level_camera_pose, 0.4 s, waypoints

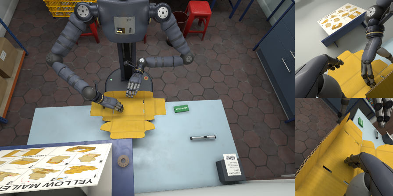R -168 1056 462, 3 99 -10, 100 -2 3, 96, tips 15 -12 122, 21 105 124, 2 107 126, -12 107 122, -28 104 102. L -53 969 529, -19 69 -70, 18 73 66, 96, tips 15 16 122, 21 -106 124, 4 -106 125, -13 -107 122, -28 -104 102. Base. Camera 1071, 5 89 46, 100 -6 0
R458764365503599490600498503096t500500500i500500500m500500500r500500500l500500500 L487742382481569430518573566096t500500500i500500500m500500500r500500500l500500500 B500500500

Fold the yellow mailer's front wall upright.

R458767366502600492600498504096t501504501i500501501m504502499 L488747378491587451520550584085t500488504
